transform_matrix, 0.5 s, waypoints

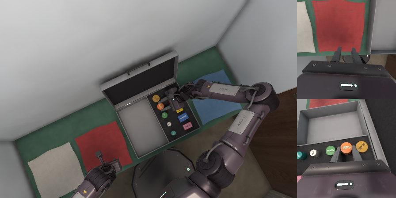R 363 -349 872, 34 60 -72, 88 -48 0, 34. L 377 41 944, 18 -11 -98, -50 -86 0, 33. Base. Camera 302 -159 2110, 11 -14 -98, -77 -64 0
right matrix: 0.347 0.875 0.337 0.363 0.633 -0.484 0.605 -0.349 0.692 0.004 -0.721 0.872; gripper: 0.034
left matrix: 0.845 -0.505 0.177 0.377 -0.494 -0.863 -0.105 0.041 0.206 0.002 -0.979 0.944; gripper: 0.033
base: 0.000 0.000 0.000

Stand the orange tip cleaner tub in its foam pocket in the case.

right matrix: 0.346 0.875 0.338 0.363 0.633 -0.484 0.605 -0.349 0.693 0.004 -0.721 0.868; gripper: 0.031
left matrix: 0.845 -0.505 0.178 0.377 -0.494 -0.863 -0.106 0.041 0.207 0.002 -0.978 0.944
